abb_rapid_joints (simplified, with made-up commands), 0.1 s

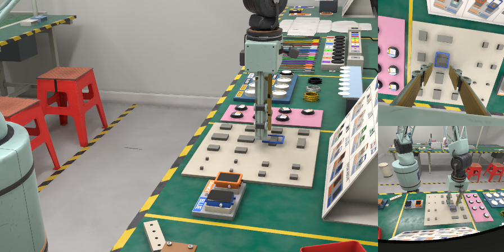R joints 51 42 110 0 27 39, 489 -564 854, 0 0 -100, -100 0 0, 59. Torso joints 113. Camera -788 -753 1371, 89 28 -37, 28 -96 -4
MoveAbsJ [50.8,42.4,110.5,-0.2,26.9,39.4], v10, fine, tool0;
g_MoveTo 58.9;
Set_torso [112.7];

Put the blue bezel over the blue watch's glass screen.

MoveAbsJ [50.8,43.1,110.6,-0.1,26.1,39.3], v50, fine, tool0;
